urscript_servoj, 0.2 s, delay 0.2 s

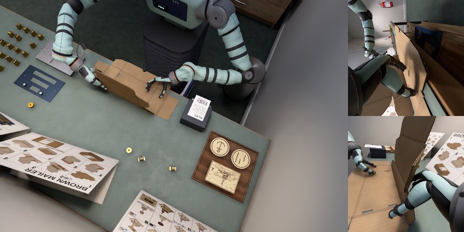R joints 64 51 -42 81 133 -78 10, 552 -117 83, -41 39 -82, 63 78 6, 61, tips 13 -10 103, 13 90 103, 5 36 63. L joints 29 56 -41 132 39 -46 -16, 453 111 8, 74 -5 -67, -2 100 -10, 57, tips 3 -6 104, 12 -76 104, 3 -76 105. Torso joints 174. Base. Camera 888 358 1022, -34 -10 -93, -47 88 8
servoj([1.1242, 0.8868, -0.7310, 1.4078, 2.3166, -1.3570, 0.1779]) # right
rq_move(62) # right
set_thumb([0.013, -0.010, 0.103]) # right
set_index([0.013, 0.090, 0.103]) # right
set_middle([0.005, 0.036, 0.063]) # right
servoj([0.5098, 0.9817, -0.7140, 2.3020, 0.6744, -0.7959, -0.2756]) # left
rq_move(74) # left
set_thumb([0.003, -0.006, 0.104]) # left
set_index([0.012, -0.076, 0.104]) # left
set_middle([0.003, -0.076, 0.105]) # left
set_torso([0.174])
set_base([0.000, 0.000, 0.0000])

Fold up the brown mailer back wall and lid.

servoj([1.0877, 0.9052, -0.6951, 1.5170, 2.2605, -1.4021, -0.0066]) # right
rq_move(64) # right
set_thumb([0.014, -0.010, 0.104]) # right
set_index([0.014, 0.090, 0.104]) # right
set_middle([0.005, 0.036, 0.062]) # right
servoj([0.5219, 0.9710, -0.7314, 2.2696, 0.6827, -0.8016, -0.2815]) # left
rq_move(65) # left
set_thumb([0.013, -0.003, 0.105]) # left
set_index([0.018, -0.076, 0.105]) # left
set_middle([0.003, -0.075, 0.105]) # left
set_torso([0.173])
set_base([0.000, 0.000, 0.0001])
